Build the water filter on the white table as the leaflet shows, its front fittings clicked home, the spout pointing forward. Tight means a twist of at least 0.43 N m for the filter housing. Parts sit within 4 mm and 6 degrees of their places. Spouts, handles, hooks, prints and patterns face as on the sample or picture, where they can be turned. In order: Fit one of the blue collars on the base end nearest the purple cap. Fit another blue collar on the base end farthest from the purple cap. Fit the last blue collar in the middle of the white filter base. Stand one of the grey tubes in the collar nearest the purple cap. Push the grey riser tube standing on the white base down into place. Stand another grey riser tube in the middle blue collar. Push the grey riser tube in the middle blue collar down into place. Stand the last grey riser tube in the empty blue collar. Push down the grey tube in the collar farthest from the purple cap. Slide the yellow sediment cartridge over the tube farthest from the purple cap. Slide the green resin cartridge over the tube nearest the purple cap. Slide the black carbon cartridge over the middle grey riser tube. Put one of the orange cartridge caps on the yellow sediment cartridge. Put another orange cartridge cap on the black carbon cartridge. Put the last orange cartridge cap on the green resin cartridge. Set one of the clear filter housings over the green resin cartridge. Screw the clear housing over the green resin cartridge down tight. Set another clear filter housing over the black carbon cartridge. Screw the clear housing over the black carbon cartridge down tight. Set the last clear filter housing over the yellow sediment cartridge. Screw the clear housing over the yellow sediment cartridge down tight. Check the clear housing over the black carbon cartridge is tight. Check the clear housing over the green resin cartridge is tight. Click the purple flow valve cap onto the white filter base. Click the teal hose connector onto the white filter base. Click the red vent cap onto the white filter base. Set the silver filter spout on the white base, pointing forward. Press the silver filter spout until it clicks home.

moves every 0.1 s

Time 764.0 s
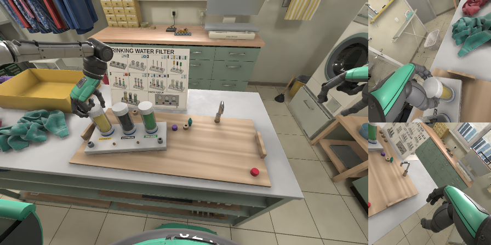C547 R607568326500600500461500592044t515517624i524576625m507576626r490540566l479539560e628533223 L410591352500600501571500570051t515487625i524421626m506421626r490460564l479461558e400522294 E507545

Lt501477496i499512498m500512497r500500497
Li499513498r500500497l501500498
Ll500500498
Lm500512497r500500497l500500498
hold
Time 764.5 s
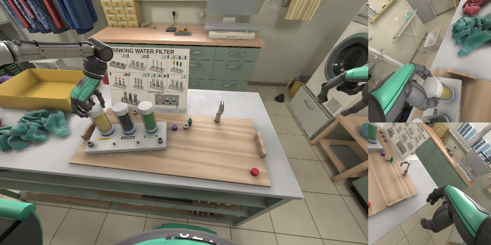C547 R607568326500600500461500592044t515517624i524576625m507576626r490540566l479539560e628533223 L410591352500600501571500570050t515487624i524422625m506421625r490460560l479461554e400522294 E507545

Lt501483498i499509499m500509498l500500499
Lt500494500i500503500m500503500r500500501
Lt500501500i500499500m500499500l500500501
Lt500501500i500499500m500499500
Lt500501500i500498500m500498500
Lt500502500i500498500m500498500
Lt500505500i500494500m500494500r500500501l500500501
Lr500500502l500500502
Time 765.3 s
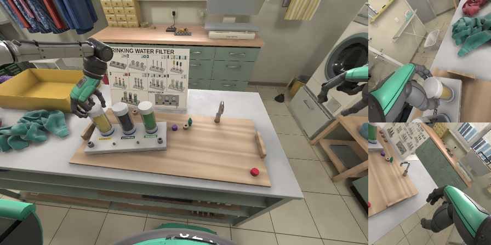C547 R607568326500600500461500592044t515517624i524576625m507576626r490540566l479539560e628533223 L410591352500600501571500570061t515492625i524416626m506416626r491460561l479461555e400522294 E507545

Lt500502500i499496500
Lm501499500r500500502l500500502
Lr500500502l500500502
hold
Lt500498500i500502500m500503500r499500503l501500502
Lt500496500i500504500m500505500
Lt500496500i500504500m500505500
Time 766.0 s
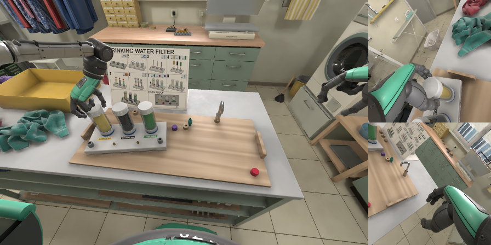C547 R607568326500600500461500592044t515517624i524576625m507576626r490540566l479539560e628533223 L410591352500600501571500570061t515491625i523415626m506416626r490460566l479461559e400522294 E507545

Lt500496500i500505500m500505500
Lt500496500i500505500m500505500
Lt500496500i500505500m500502500
Lt500501500i501500500
Lt500492500i500503500m500504499r500500499l500500499
Lt501483498i499507499m500509498r500500497l500500497
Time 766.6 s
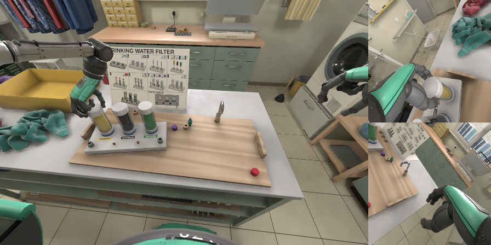C547 R607568326500600500461500592044t515517624i524576625m507576626r490540566l479539560e628533223 L410591352500600501571500570053t515488625i524420626m506420626r490460566l479461559e400522294 E507545

Lt501477496i499511498m500511497
Lr500500497
Lt501477496i499512498m500513497r500500497l501499498
Ll501499498
Lr500500497l501499498
Lr500499497l500500498
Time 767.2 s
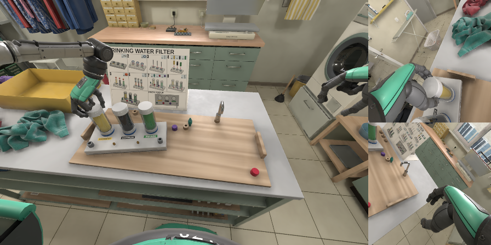C547 R607568326500600500461500592044t515517624i524576625m507576626r490540566l479539560e628533223 L410591352500600501571500570050t515487624i524421625m506421625r490460560l479460555e400522294 E507545

Lt501483498i499509499m500510498r500500498
Lt500494500i500503500m500503500r500500501l500500501
Lt500501500i500499500m500499500
Lt500501500i500499500m500499500
Lt500501500i500498500m500498500
Lt500502500i500498500m500498500
Lt500505500i500494500m500494500r500500501
Lr500500502l500500502
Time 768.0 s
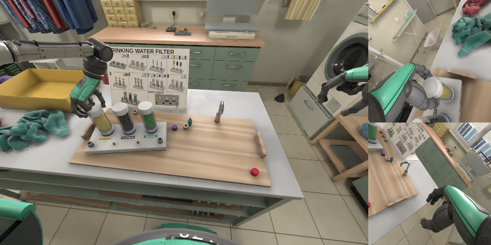C547 R607568326500600500461500592044t515517624i524576625m507576626r490540566l479539560e628533223 L410591352500600501571500570058t515491625i524417625m506417626r490460561l478460555e400522294 E507545

Lt500502500r500499503
Li499499500m500499500r500499503
Lr500500502l500500502
Lr500500502
Lt500498500i500503500m500503500l501501502
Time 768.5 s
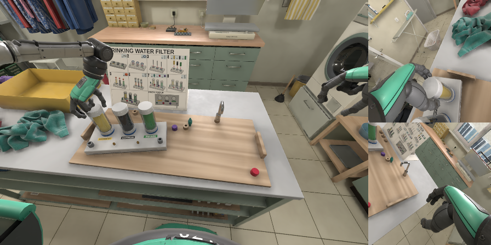C547 R607568326500600500461500592044t515517624i524576625m507576626r490540566l479539560e628533223 L410591352500600501571500570064t515493625i523414625m506414626r490459565l478460558e400522294 E507545

Lt500496500i500505500m500505500r500500501
Li500505500m500505500
Lt500496500i500505500m500505500
Lt500496500i500505500m500505500
Li500505500m500506500
Lt500496500i500502500m500502499
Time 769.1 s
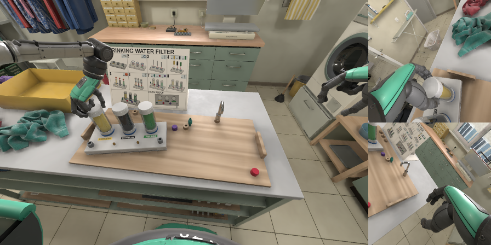C547 R607568326500600500461500592044t515517624i524576625m507576626r490540566l479539560e628533223 L410591352500600501571500570053t515489625i524421625m506421626r490460566l479461559e400522294 E507545

Lt501488498i500505499m500505498r500500498l500500498
Lt501479497i499509499m500509497r500500497
Lt501478497i499510499m500510498l501500497
Lt501477496i499512498m500512497r500500497
Lr500500497l501500498
Ll500500498
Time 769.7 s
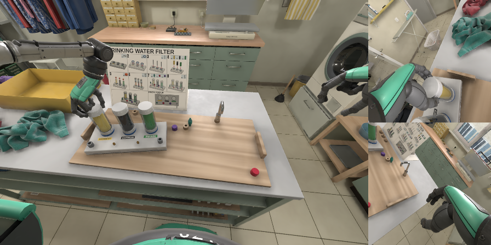C547 R607568326500600500461500592044t515517624i524576625m507576626r490540566l479539560e628533223 L410591352500600501571500570050t515487624i524422625m506421625r490460561l479460556e400522294 E507545

Lr500500497l500500498
hold
Lt501483498i499509499m500509498l500500499
Lt500494500i500503500m500503500r500500501
Lt500501500i500499500m500499500l500500501
Lt500501500i500499500m500499500
Lt500501500i500498500m500498500
Lt500502500i500498500m500498500
Lt500505500i500494500m500494500r500500501l500500501
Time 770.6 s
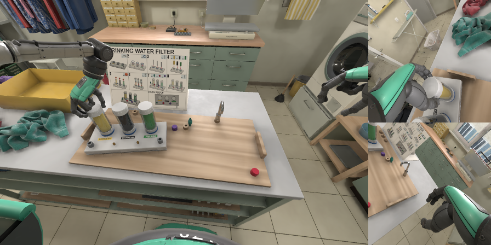C547 R607568326500600500461500592044t515517624i524576625m507576626r490540566l479539560e628533223 L410591352500600501571500570057t515490625i524419625m506418625r490460561l479460555e400522294 E507545

Lt500504500m500495500r500500502l500500502
hold
Li499499500r500500502l500500502
Lr500500502l500500502
hold
Lt500497500i500503500m500503500r500500503l501500502
Lt500496500i500505500m500505500
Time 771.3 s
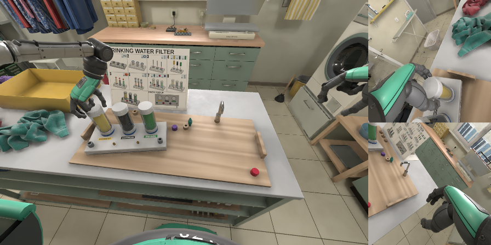C547 R607568326500600500461500592044t515517624i524576625m507576626r490540566l479539560e628533223 L410591352500600501571500570064t515493625i523414625m506414625r491460564l478460558e400522294 E507545

Lt500496500i500505500m500505500
Lt500496500i500505500m500505500
Lt500496500i500505500m500505500
Lt500496500i500505500m500505500
Li500502500m500502500
Lt501488499i500505500m500505499r499500498l500500498
